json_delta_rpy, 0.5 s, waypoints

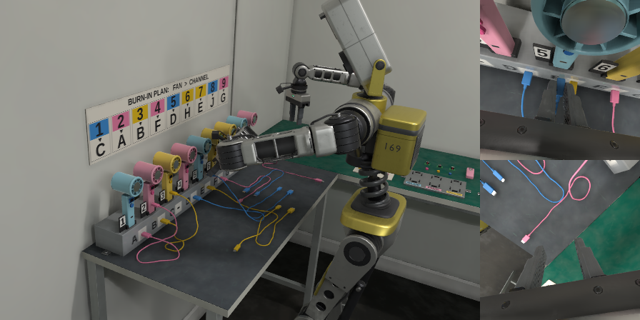R 405 -359 233, -1 1 -100, 83 -55 -1, 42. L 536 81 118, 61 2 -79, 4 -100 0, 11. Base. Camera -254 1376 808, 43 -82 -39, -87 -49 6

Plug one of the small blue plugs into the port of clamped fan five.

{"right": {"position": {"x": -0.1, "y": 0.1, "z": -0.1}}, "left": {"position": {"x": 10.6, "y": 1.6, "z": 3.4}, "rotation": {"roll": 0.0, "pitch": -0.1, "yaw": 0.1}, "grip": 0.00}, "base": {"forward": -0.1, "left": 0.0, "turn_left": 0.0}}
